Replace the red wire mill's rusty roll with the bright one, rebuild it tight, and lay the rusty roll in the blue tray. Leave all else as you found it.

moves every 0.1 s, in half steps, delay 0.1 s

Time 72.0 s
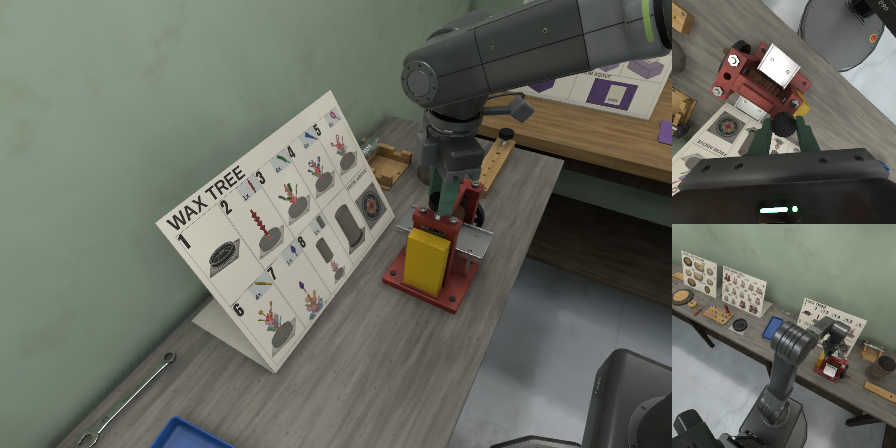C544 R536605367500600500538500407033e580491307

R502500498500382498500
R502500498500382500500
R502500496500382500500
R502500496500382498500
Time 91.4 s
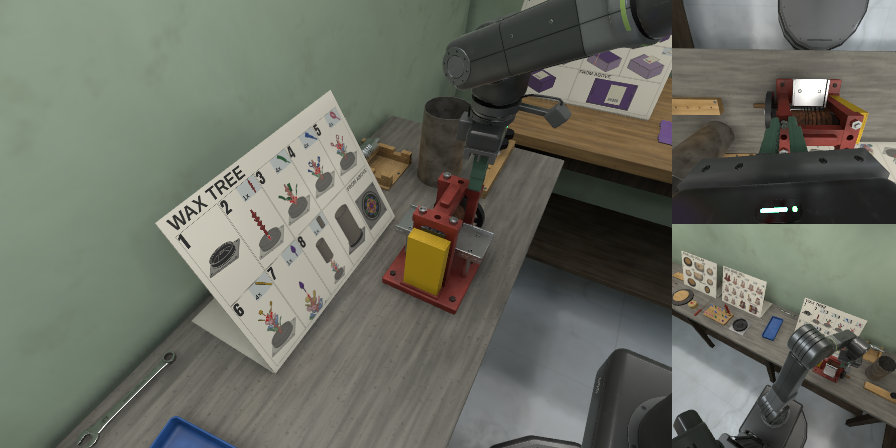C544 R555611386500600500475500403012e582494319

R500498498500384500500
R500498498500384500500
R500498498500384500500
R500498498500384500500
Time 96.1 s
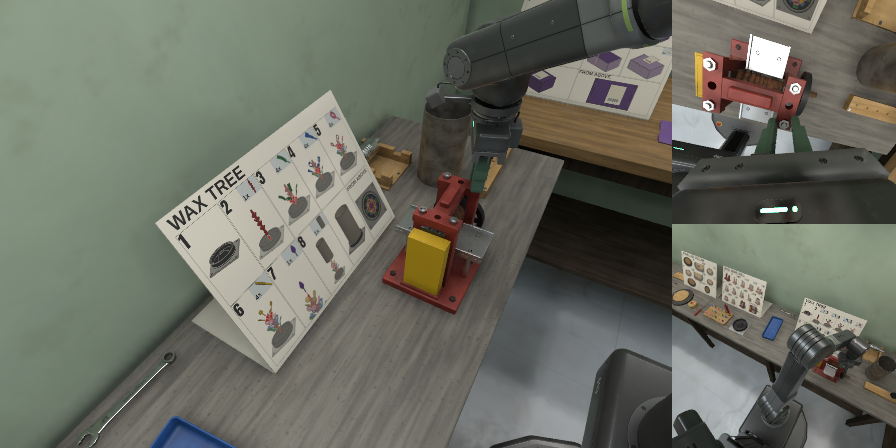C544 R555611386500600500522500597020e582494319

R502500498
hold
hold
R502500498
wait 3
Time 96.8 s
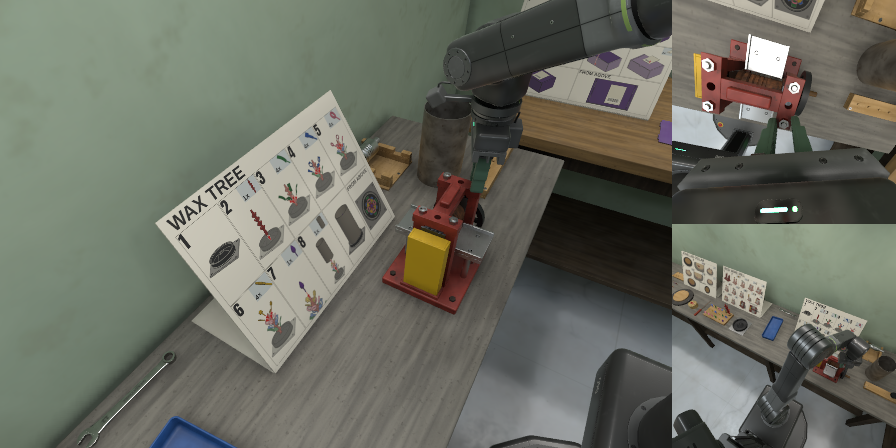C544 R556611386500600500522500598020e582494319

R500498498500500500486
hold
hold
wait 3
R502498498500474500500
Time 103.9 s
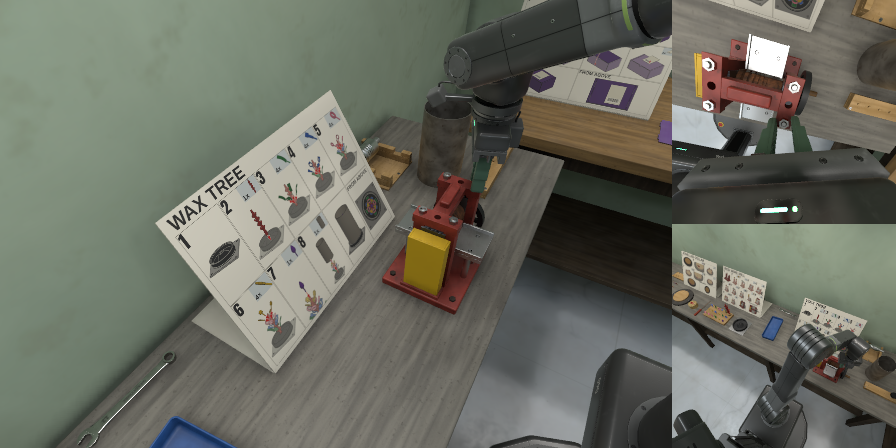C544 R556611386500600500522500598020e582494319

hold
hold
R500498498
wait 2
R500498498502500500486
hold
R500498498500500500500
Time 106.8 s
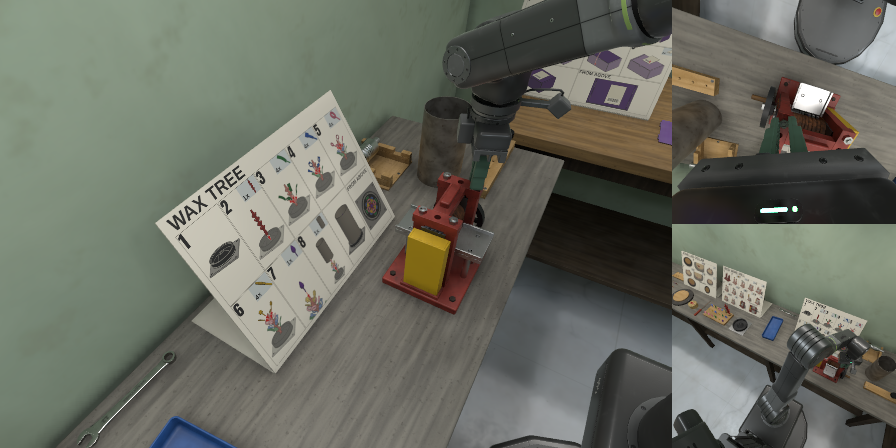C544 R555610386500600500504500400012e582494318

R502498498500384500500
R502498498500382500500
R502498498502382500500
R502498498502382500500
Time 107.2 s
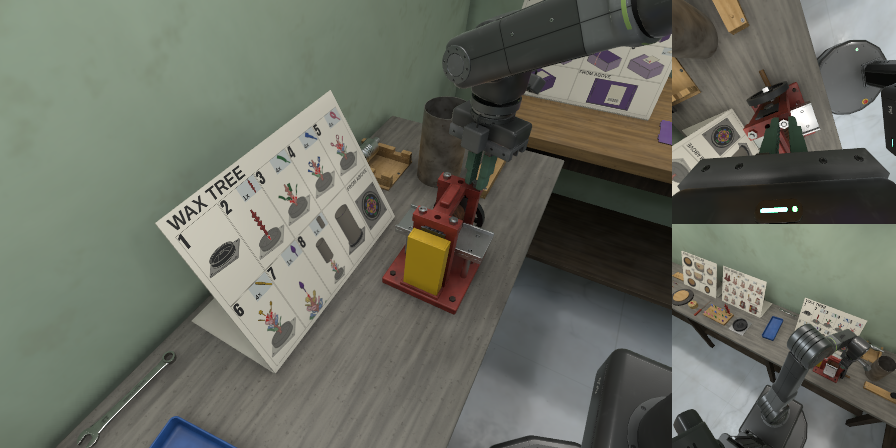C544 R555610386500600500579500439012e582494318

R502498498500382500500
R502498498500382500500
R502498498500408500500
R502498498500456500500
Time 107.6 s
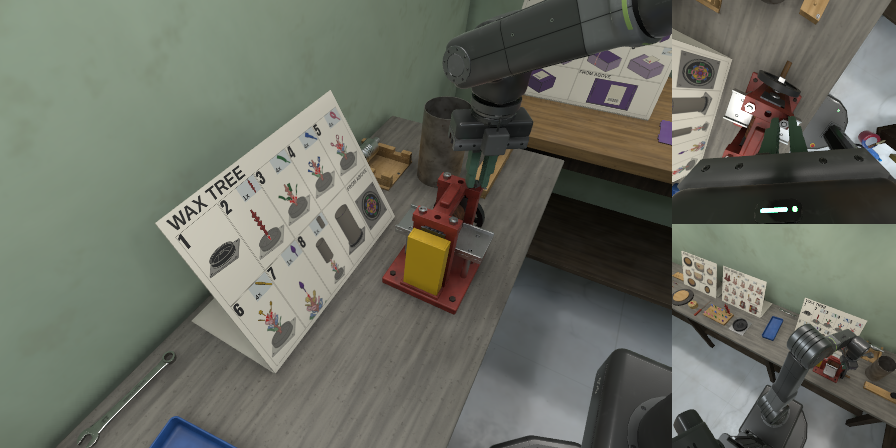C544 R555610386500600500598500519012e582494318

R502500498500488500500
hold
hold
R502500498500502500510
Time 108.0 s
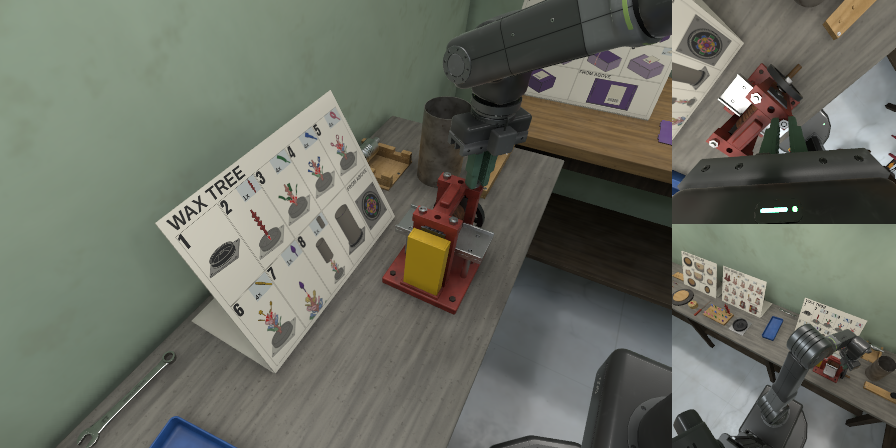C544 R555610386500600500595500530012e582494318

R502500498500500500508
hold
hold
hold
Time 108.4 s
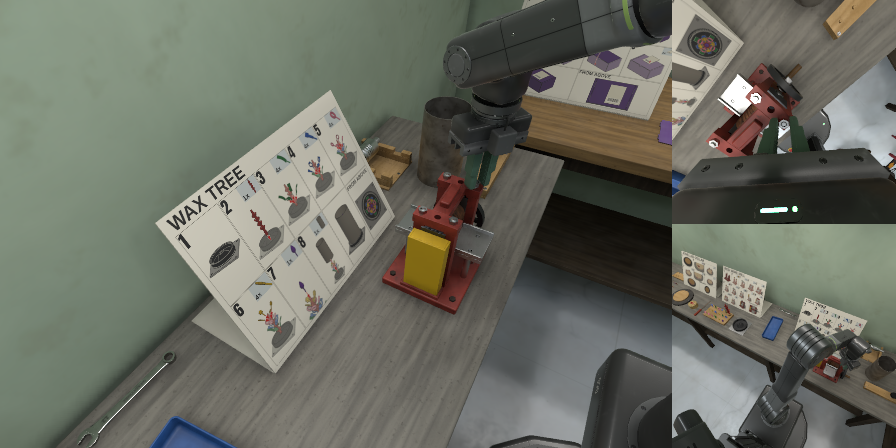C544 R556610386500600500595500530020e582494318

R500498500
R500498498500526500500
R500498498500574500500
R500498498500606500500
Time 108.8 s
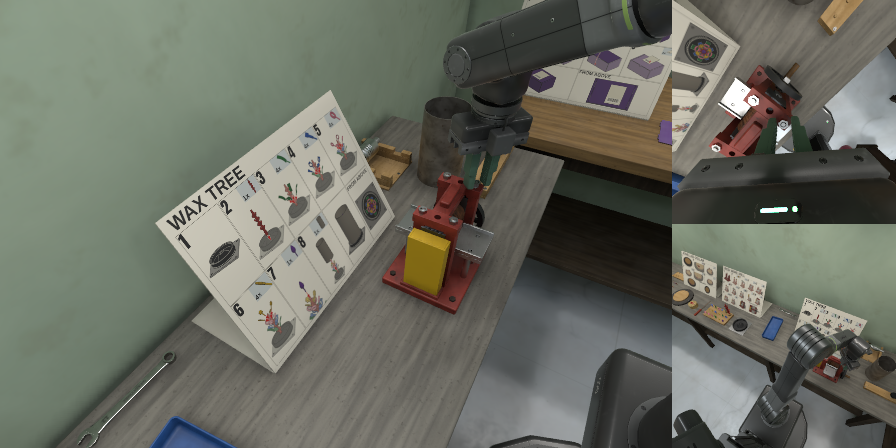C544 R556610386500600500600500506020e582494318

R500498498500616500500
R500498498500618500500
R500498498500618498500
R500498498500618498500
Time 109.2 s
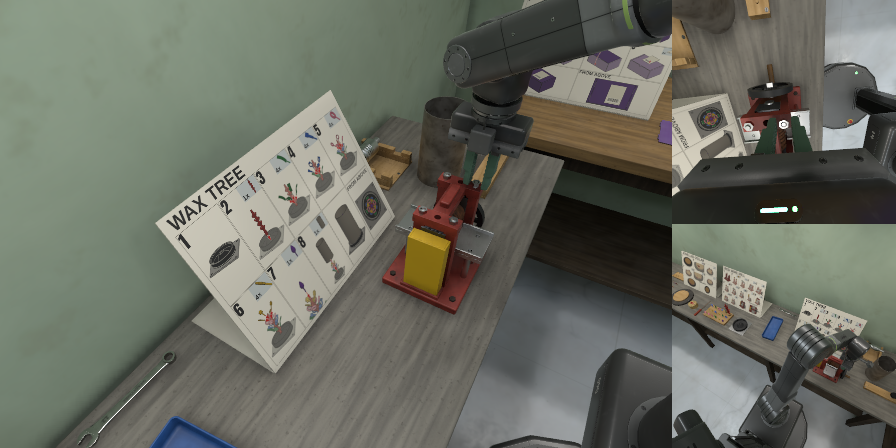C544 R555610386500600500569500428020e582494318

R500500498500618500500
R502500498500618500500
R502500498500616500500
R500498498500616500500
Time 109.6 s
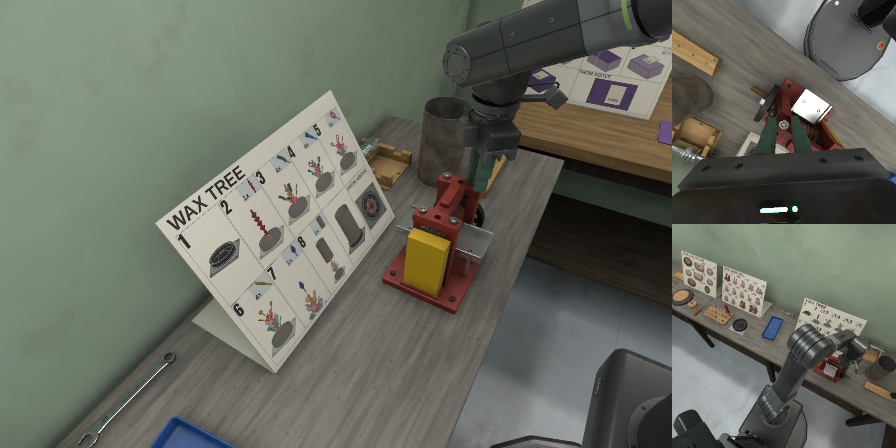C544 R555610386500600500489500401020e582494318

R500498498500618500500
R502498498500618500500
R502500498500618500500
R500498498500618500500
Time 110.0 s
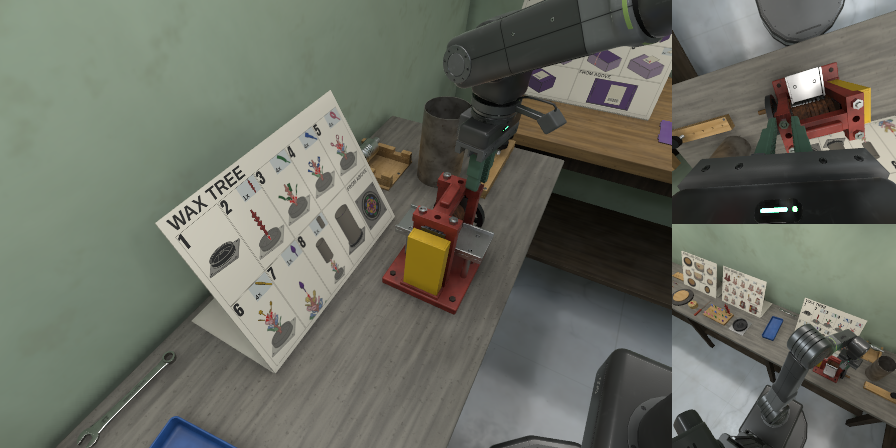C544 R555610386500600500417500444020e582494318

R500498498500618500500
R500498498500618500500
R500500498500618500500
R500500498500616500500
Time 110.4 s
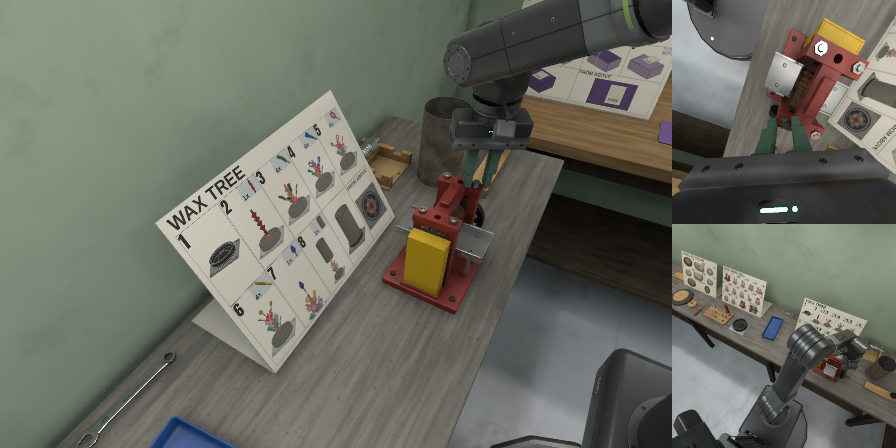C544 R555610386500600500404500528020e582494318

R502498498500616500500
R502498498500618500500
R500498498500618500500
R500500498500618500500
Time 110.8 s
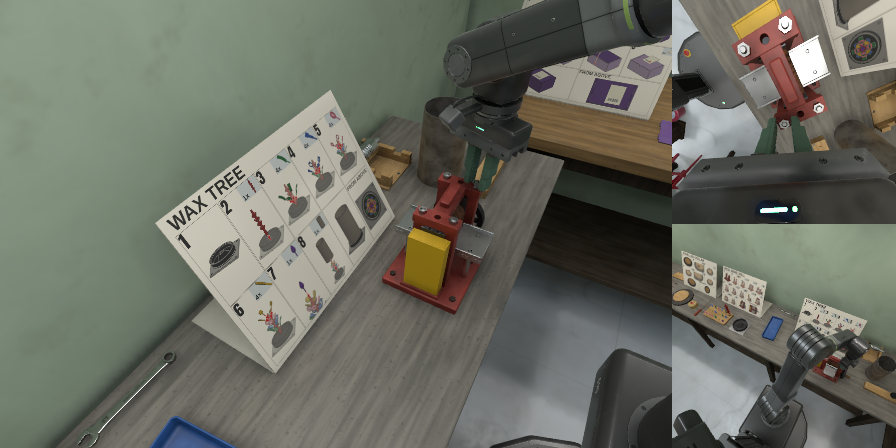C544 R555610386500600500460500591020e582494318

R500500498500618500500
R502498498500592500500
R500498500502544500500
R500498498502512500500
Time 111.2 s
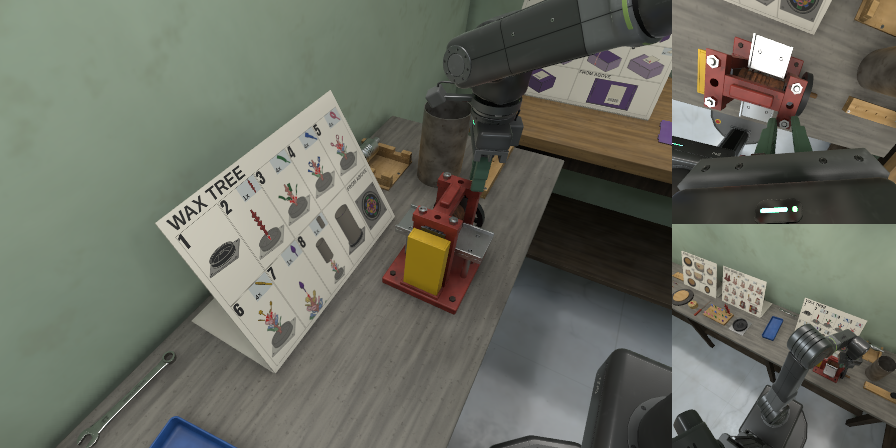C544 R555610386500600500522500598020e582494318

hold
hold
R502500500500498500486
hold
R500498498500500500500
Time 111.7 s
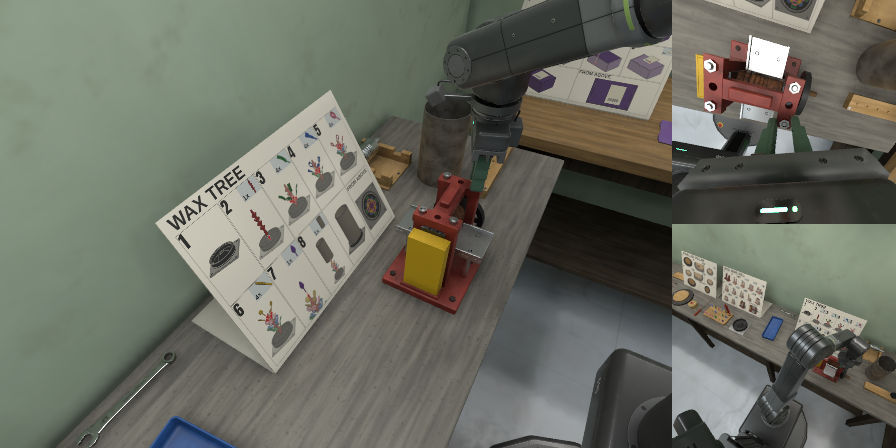C544 R555610386500600500522500598020e582494318

hold
R500498498
hold
R502500498500474500500
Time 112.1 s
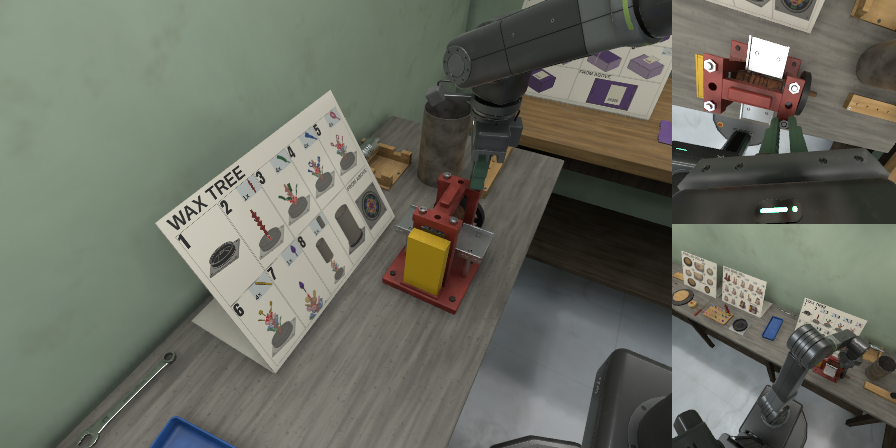C544 R555610386500600500522500598012e582494318

R502498498500428500500
R500498498500394500500
R500498498500384500500
R500498498500382500500
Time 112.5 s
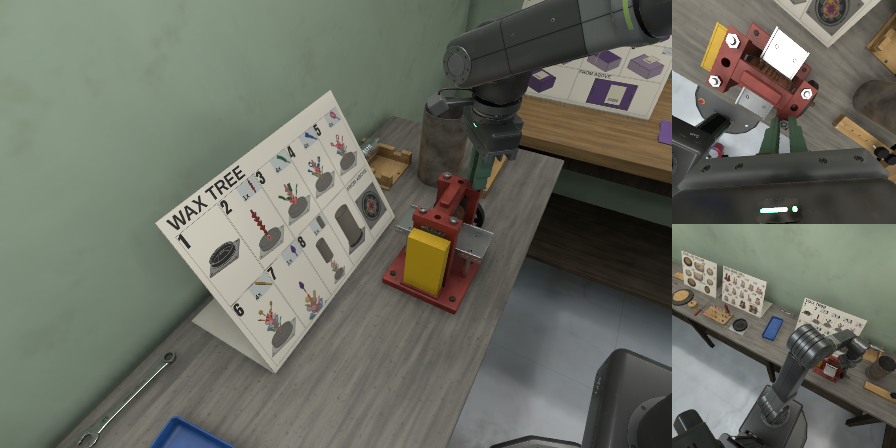C544 R555610386500600500466500594012e582494318

R500498498500382500500
R502498498500382500500
R502498498500384500500
R502498498500384500500
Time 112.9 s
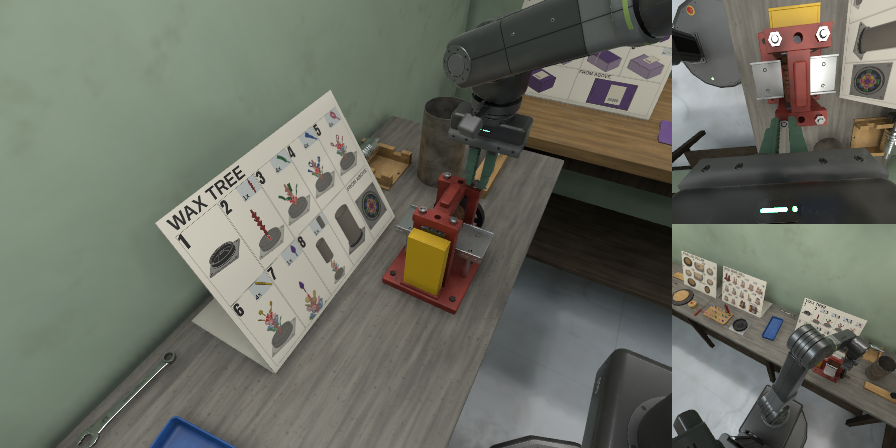C544 R555610386500600500406500535012e582494318

R502498498500382500500
R502498498500382500500
R502498498500382500500
R502498498500382500500
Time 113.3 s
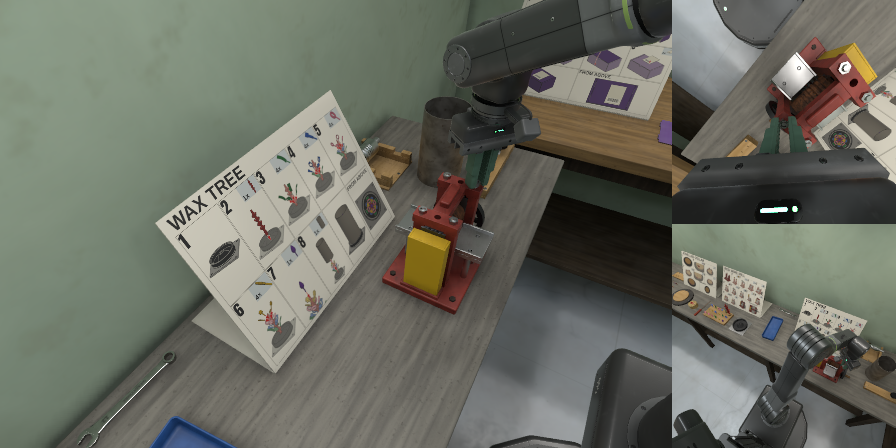C544 R555610386500600500413500451012e582494318

R502498498500382500500
R502498498500382500500
R502498498500382500500
R502498498502382500500
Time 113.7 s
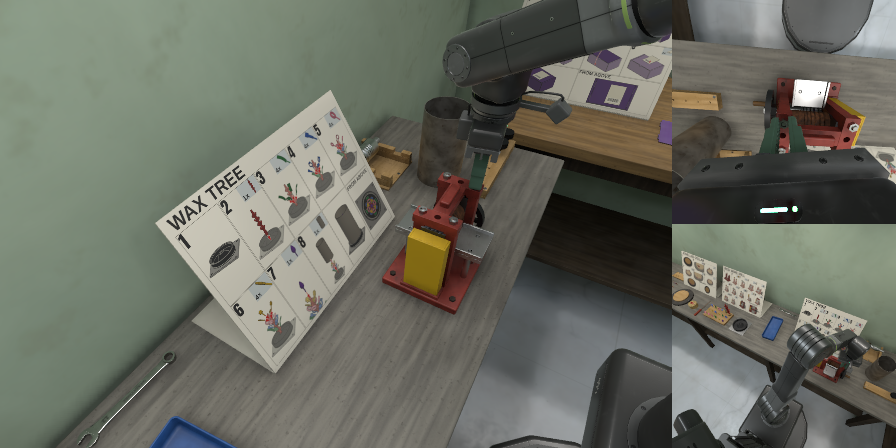C544 R555610386500600499482499402012e582494318

R502498498502384500500
R502498498500384500500
R502498498500382500500
R502498498500382500500
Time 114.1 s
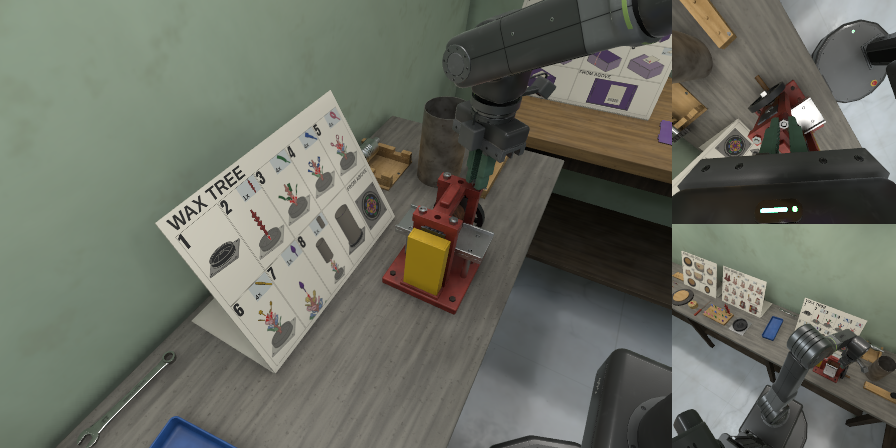C544 R555610386500600500564500423012e582494318

R502498498500382500500
R502498498500382500500
R502498498500382500500
R502500498500408500500
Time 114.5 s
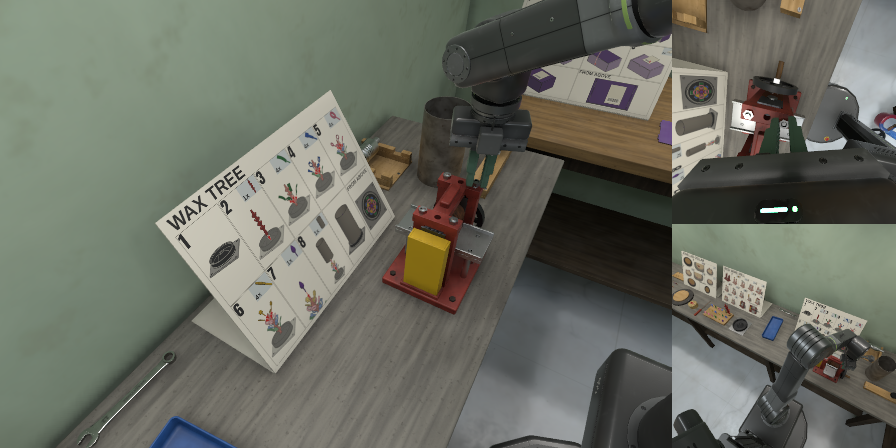C544 R555610386500600500600500499012e582494318

R502500498500456500500
R502500498500488500500
hold
hold
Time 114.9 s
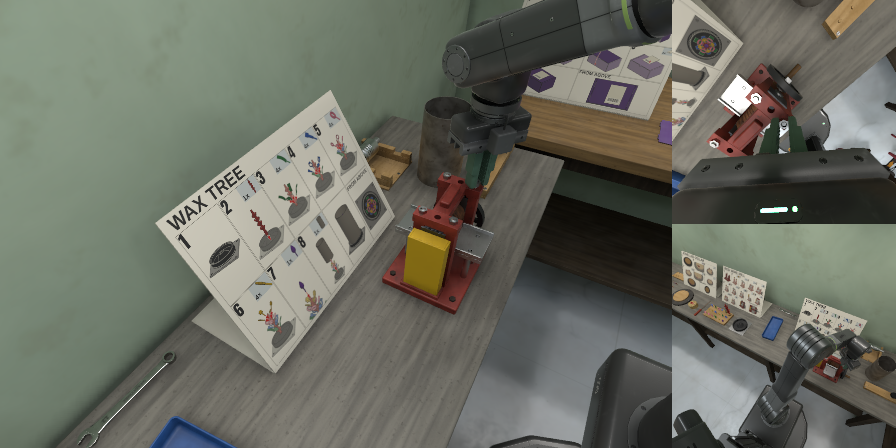C544 R555610386500600500595500530012e582494318

R502500498500502500510
R502500498500500500508
hold
hold
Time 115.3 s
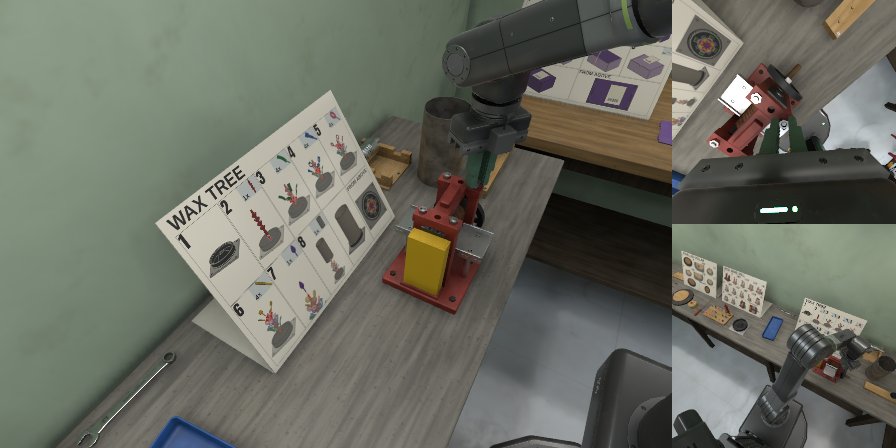C544 R555610386500600500595500530018e582494318

hold
hold
R500498498502526500500
R500498498502574500500
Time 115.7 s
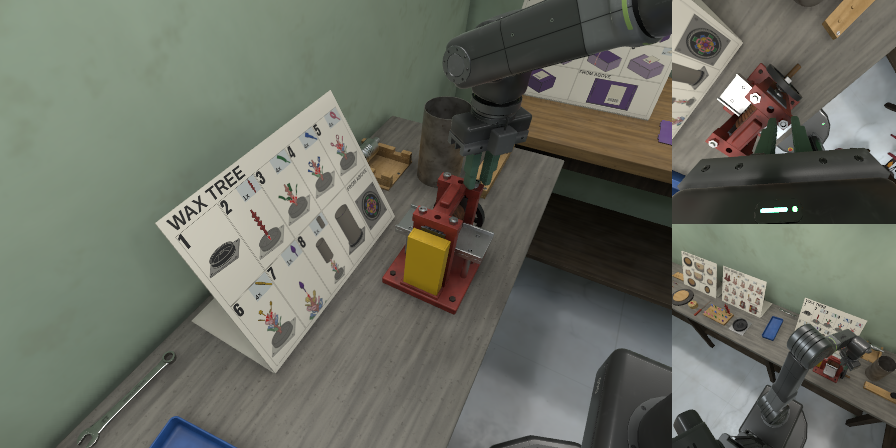C544 R556610386501600500597499523020e582494318

R500498498500606500500
R500498500500616502500
R500498498500618500500
R500498498500618500500
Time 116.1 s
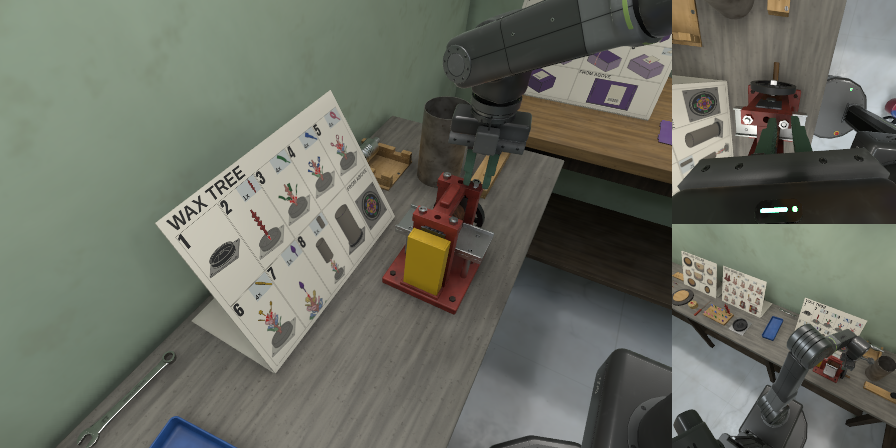C544 R555610386500600500583500444020e582494318

R500500498500618500500
R502500498500618500500
R502498498500616500500
R500498498500616500500
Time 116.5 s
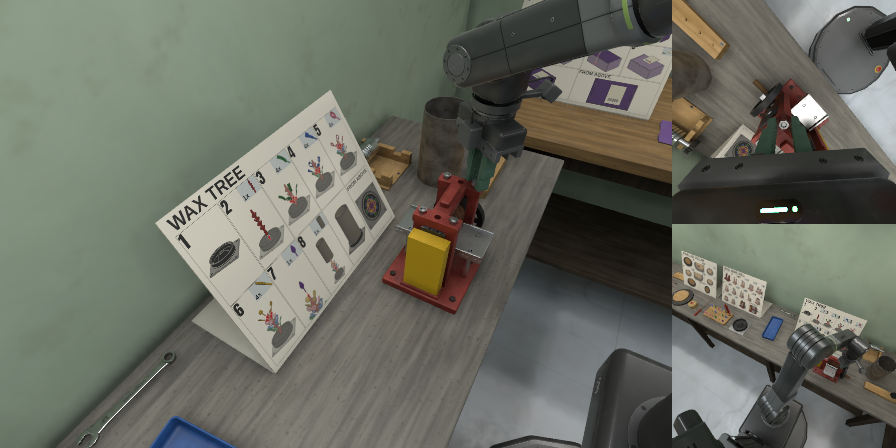C544 R555610386500600500522500402020e582494318

R500498498500618500500
R500500498500618500500
R500498498500618500500
R500498498500618500500
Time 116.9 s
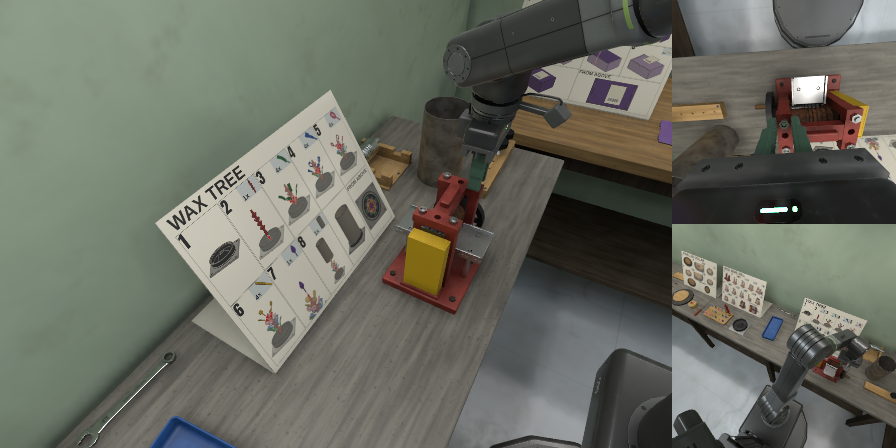C544 R555610386500600500431500428020e582494318

R500498498500618500500
R502500498500618500500
R502500498500618500500
R502500498500618500500
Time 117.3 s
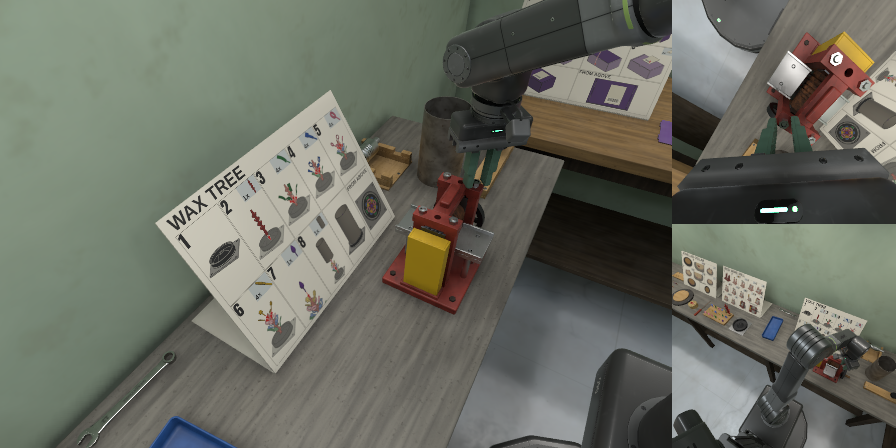C544 R555610386500600500400500507020e582494318

R500498498500616500500
R500498498500616500500
R500498498500618500500
R500498498500618500500
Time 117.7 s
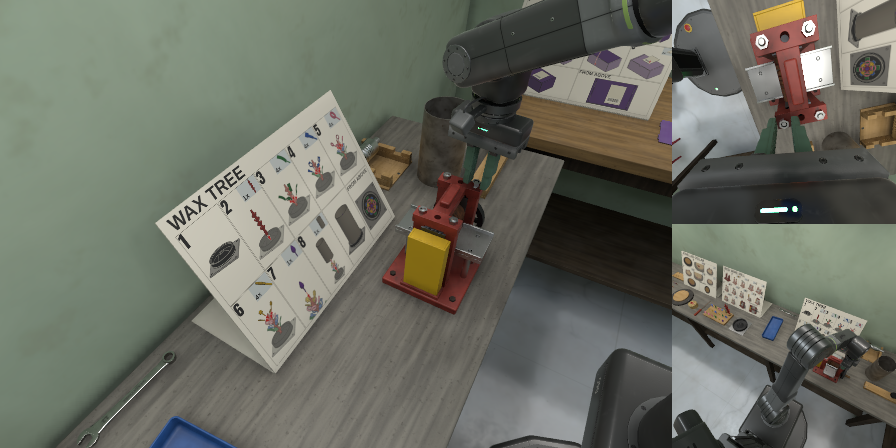C544 R555610386500600500441500581020e582494318

R500500498502618500500
R502500498502618500500
R502498498500592500500
R500498498500544500500
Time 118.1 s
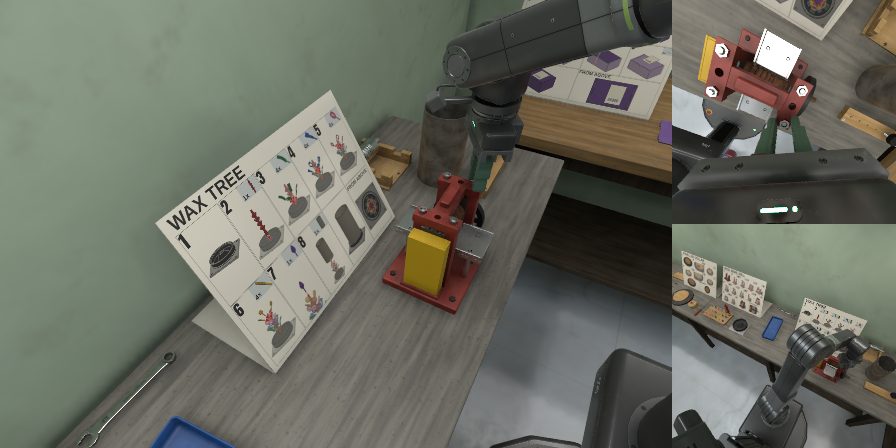C544 R555610386500600500517500599020e582494318

R500498498500512500500
hold
hold
R500500498500498500486
hold
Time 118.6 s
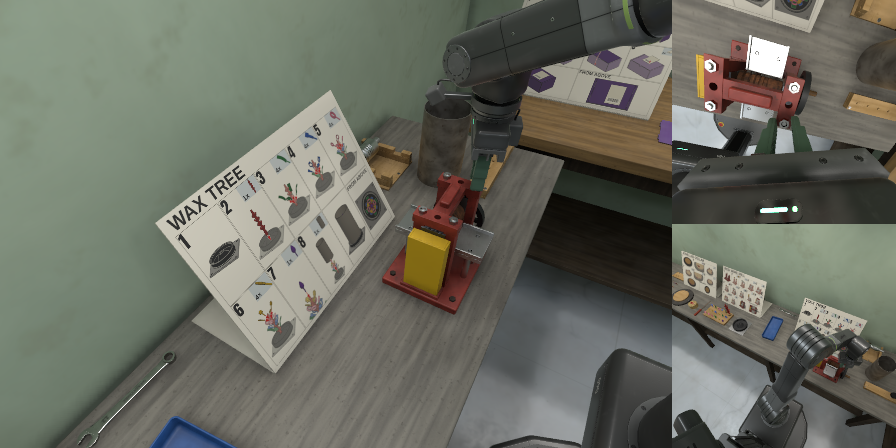C544 R555610386500600500522500597020e582494318

hold
hold
R502498498
hold
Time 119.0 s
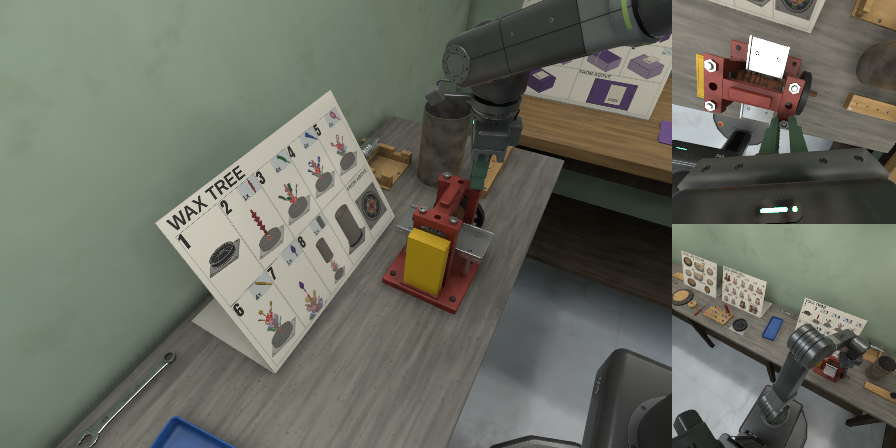C544 R555610386500600500522500598012e582494318

R502498498500474500500
R502498498500428500500
R502498498500396500500
R502498498500384502500
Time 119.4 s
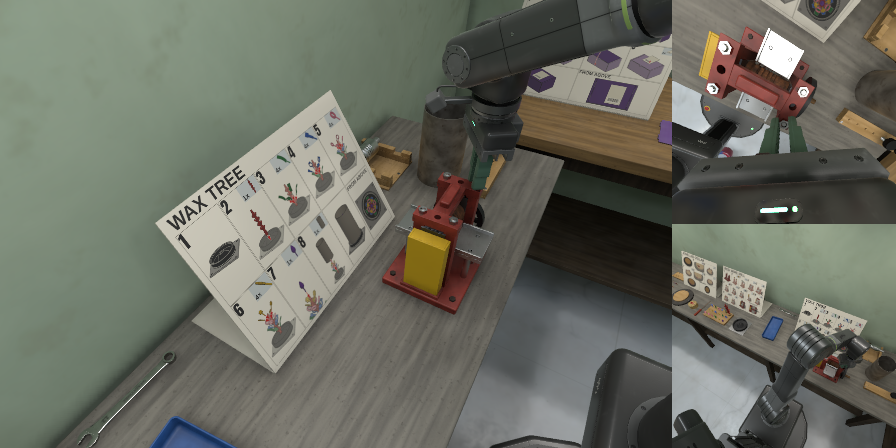C544 R555610386500600500477500597012e582494318

R502498498500382502500
R502498498500382500500
R502498498500382500500
R502498498500382500500
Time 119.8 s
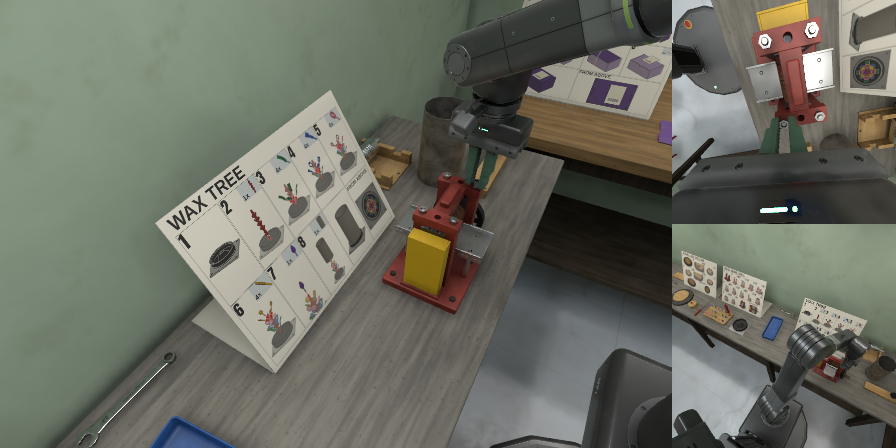C544 R555610386500600500410500545012e582494318

R502498498500384500500
R502498498500384500500
R502498498502382500500
R502498498502382500500
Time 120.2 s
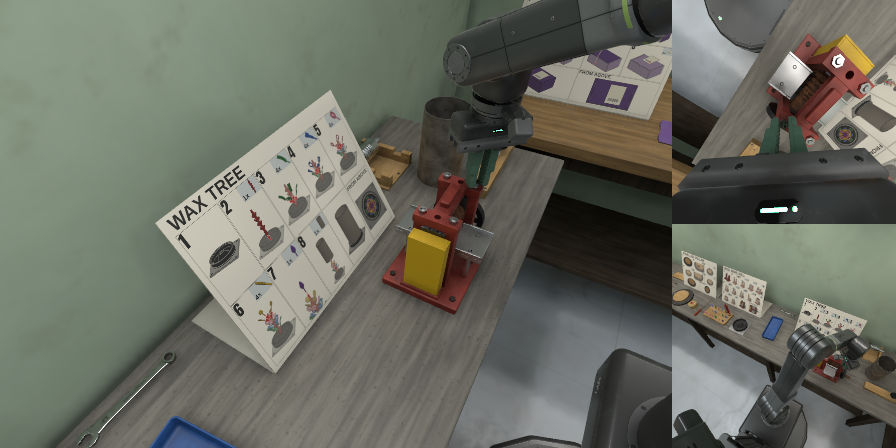C544 R555610386500600500408500460012e582494318

R502498498500382500500
R502498498500382500500
R502498498500382500500
R502498498500382500500
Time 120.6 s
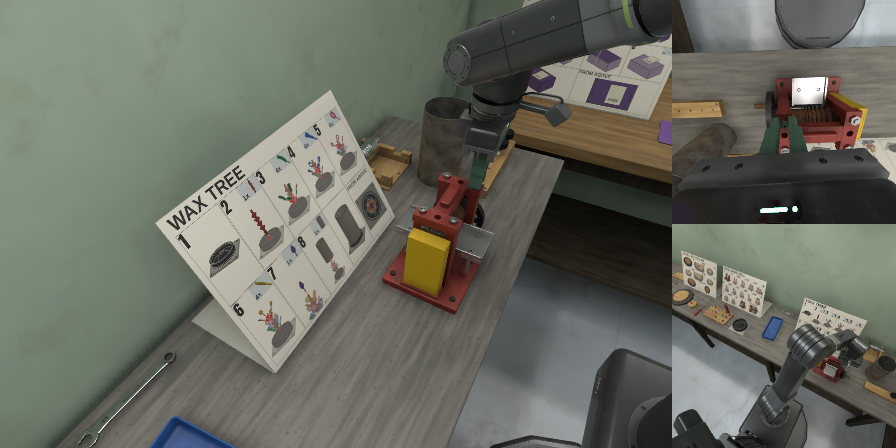C544 R555610386500600500461499408012e582494318

R502498498502382500500
R500498498502382500500
R500498498500384500500
R502498498500384500500
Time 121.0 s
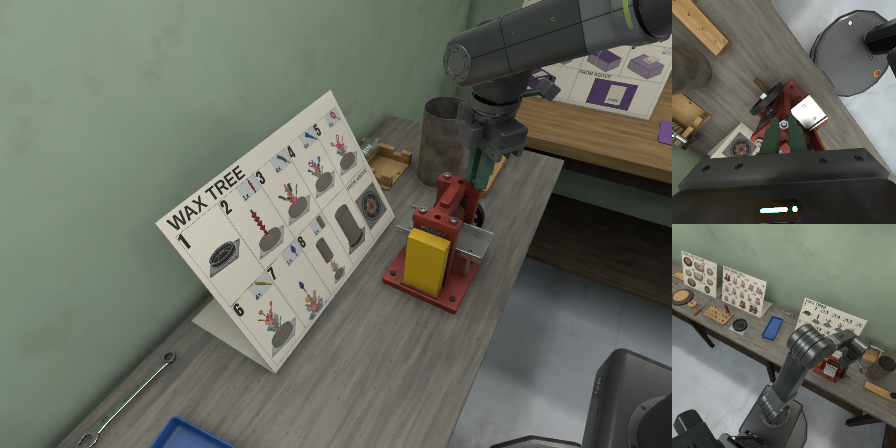C544 R555610386500600500546500411012e582494318

R502498498500382500500
R500496498500382500500
R500494498500382500500
R500494498502382500500
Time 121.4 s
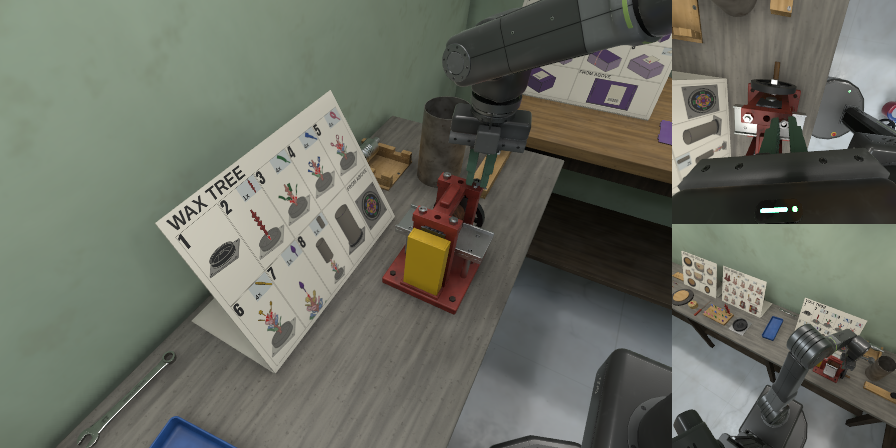C544 R555609386500600500599499488012e582494318

R502496498502408500500
R502498498500456500500
hold
hold
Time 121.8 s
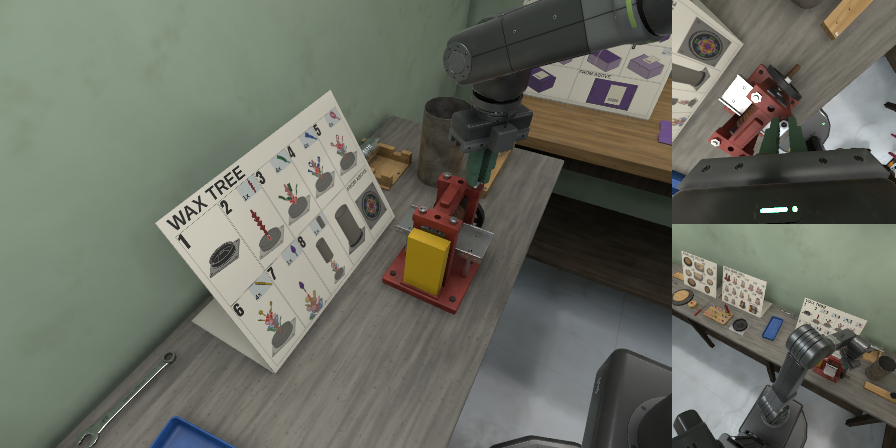C544 R555609386500600500596499530012e582494318

R500500498500500500500
hold
R500494498
R500484498
R506478504500514500500
R517480515500540500500
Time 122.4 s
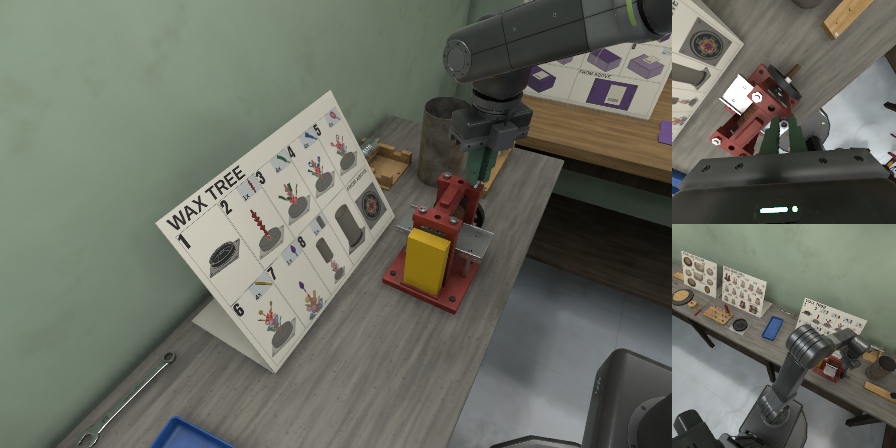C544 R555608386500600500596499530012e583493317

R527492527500570500500
R536508536500594500500
R542522542500606500500
R542530544502610500500
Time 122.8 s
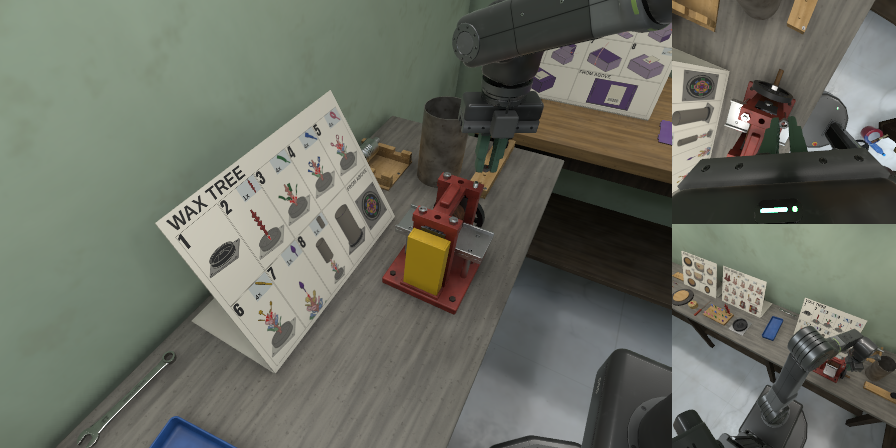C544 R562607393500600499596500473012e584495322

R542538544502612500500
R544544542500612498500
R542550544500612500500
R542558544502612500500
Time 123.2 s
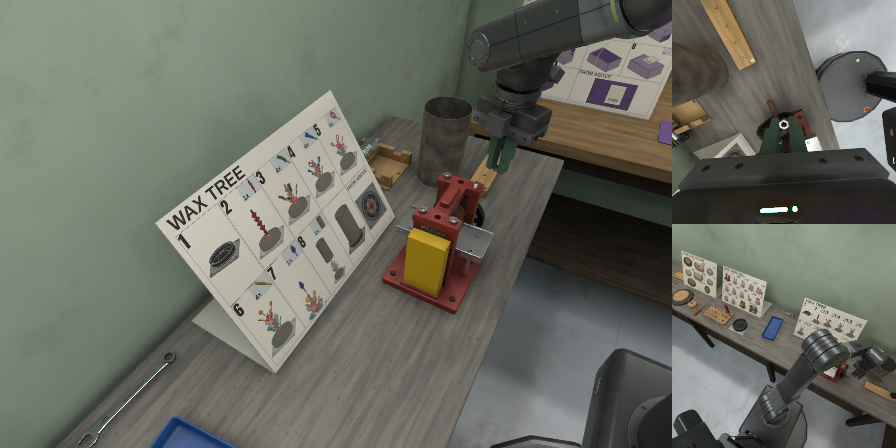C544 R571616402500600499545499411012e584500333

R540566540502606498500
R536570534500594498500
R530572529500578500500
R523574521502560500500
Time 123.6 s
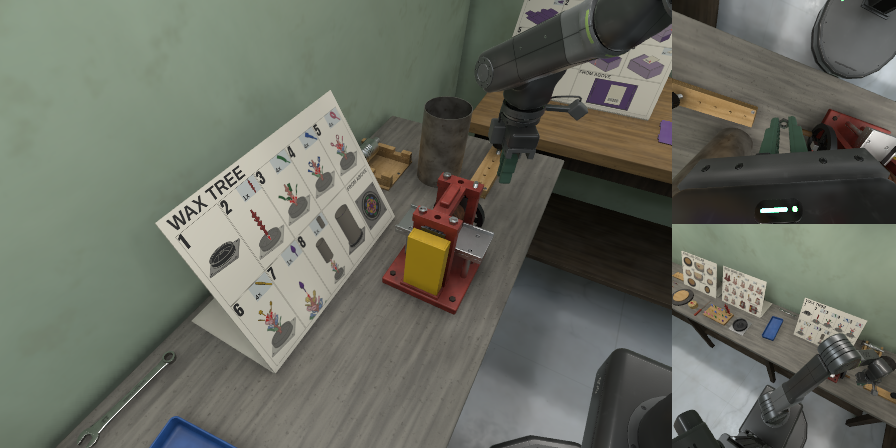C544 R579630411500600499473499404012e584508347

R517570513502542500500
R508562508502524500500
R504550504502512500500
R502538500
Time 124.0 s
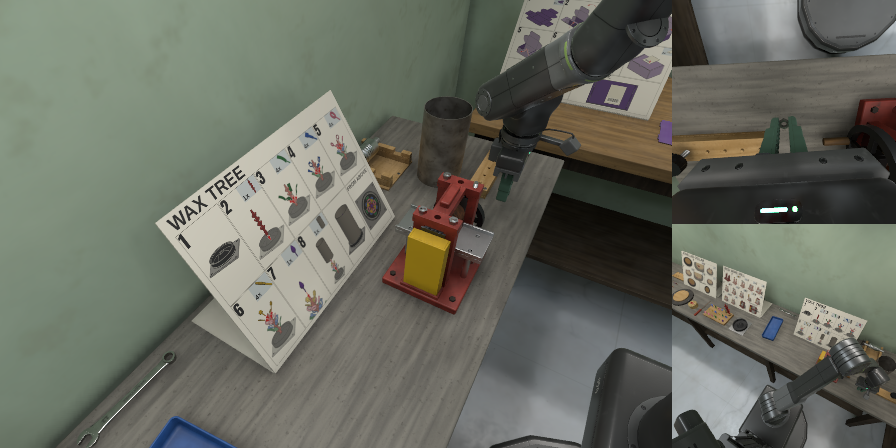C544 R582645414500600500447500415012e583516356

R502530496
R500526496
R500520498
hold
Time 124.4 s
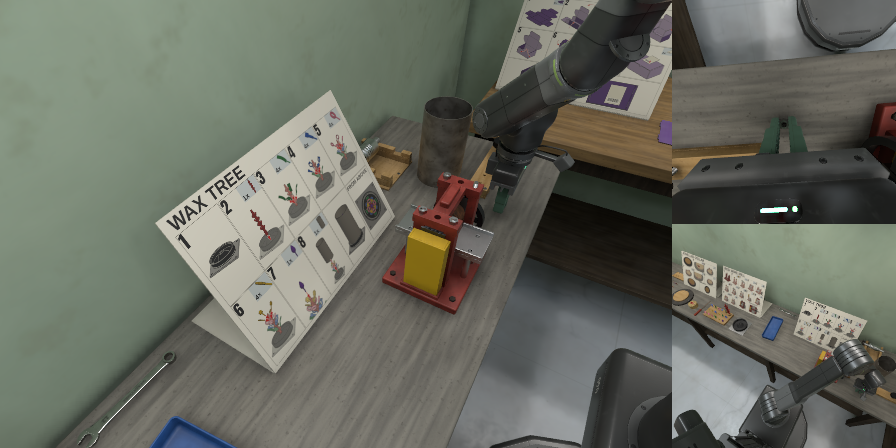C544 R582652414500600500447500415012e582519359

hold
R502498496500500500510
R502498496500500500508
hold
R500498498
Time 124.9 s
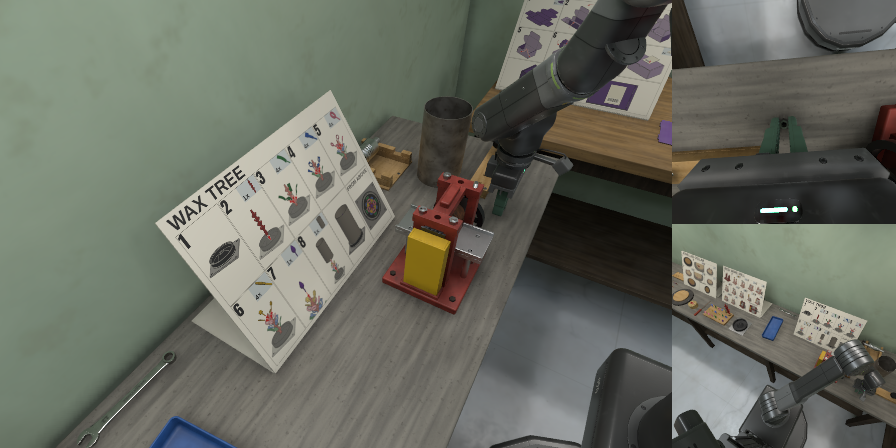C544 R582653414500600500447500415021e582519359

hold
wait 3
R500480498500502500500
R498458498500504500500
R494430494500516502500
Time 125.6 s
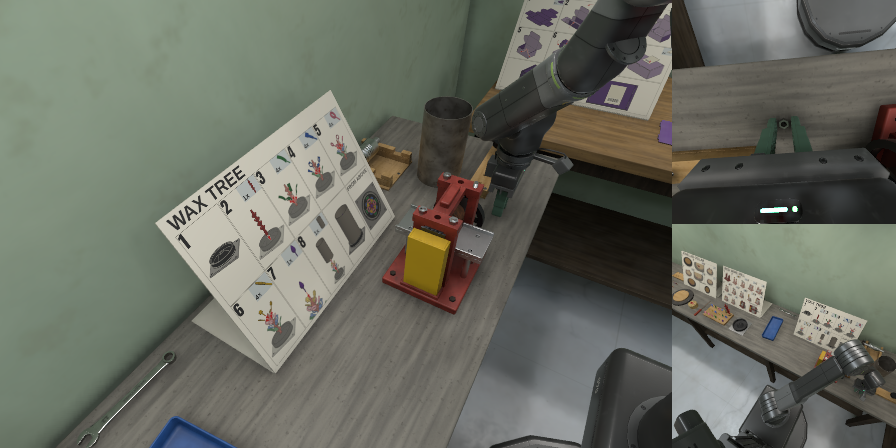C544 R582650414500600500446500416020e582517357

R485410489500534500500
R475400483500562500500
R465402478500586500500
R459414474500600500500
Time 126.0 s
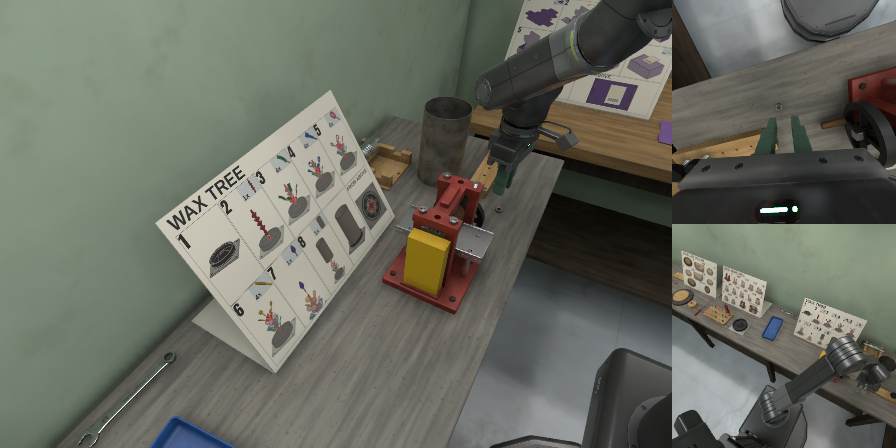C544 R578631412500600500421500439020e584506344

R454428472500606500500
R454442472500610500500
R454450472500612502500
R454456472500610502500
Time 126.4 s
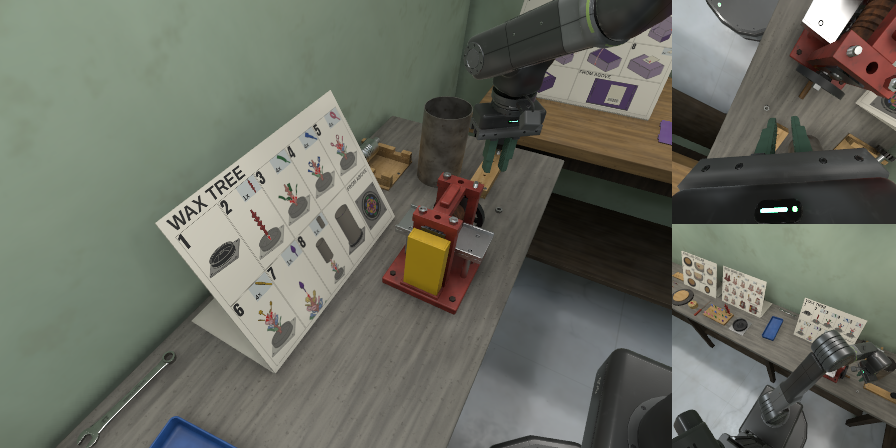C544 R568617406500600500401500513020e582500334

R454460472498610500500
R454466472500610500500
R454472472500610500500
R454476470500612502500
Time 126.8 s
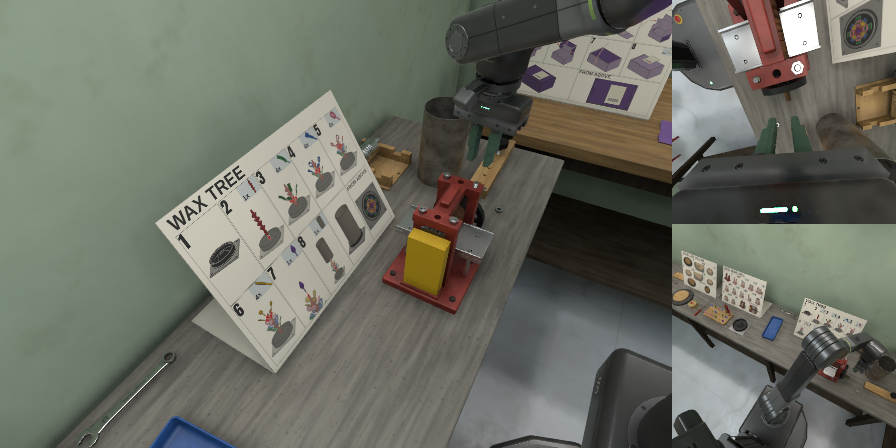C544 R560610402500600500434500575020e581498328

R454480472500612502500
R456486472500610500500
R456492472500606500500
R467506478500584500500
